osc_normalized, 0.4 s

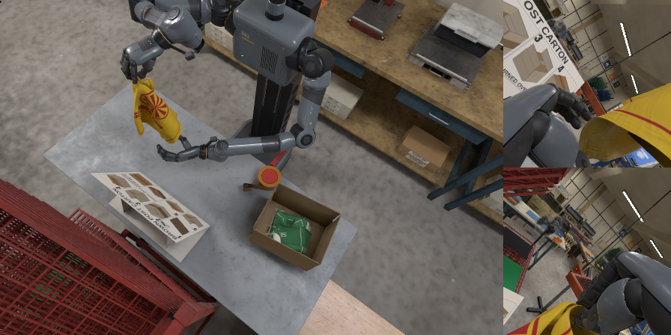R 571 -177 556, 39 -26 -88, 86 -25 45, 0, tips 16 36 125, 24 50 125, 6 52 126, -13 48 121. L 580 -118 240, 1 -99 17, -100 -1 0, 65, tips 17 -6 123, 27 -87 124, 6 -87 125, -16 -88 121. Base. Camera 907 447 1299, -37 -19 -91, -58 81 7

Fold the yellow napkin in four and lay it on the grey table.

[0.000, 0.000, 0.000, 0.000, 0.000, 0.000, 1.00, 0.000, 0.000, 0.000, 0.000, 0.000, 0.000, 0.000, 0.000, 0.000, 0.000, 0.000, 0.000, 0.000, -0.020, 0.003, -0.001, 0.000, -0.010, -0.36, 0.000, 0.000, 0.000, 0.000, 0.000, 0.000, 0.000, 0.000, 0.000, 0.000, 0.000, 0.000, 0.000, 0.000, 0.000]
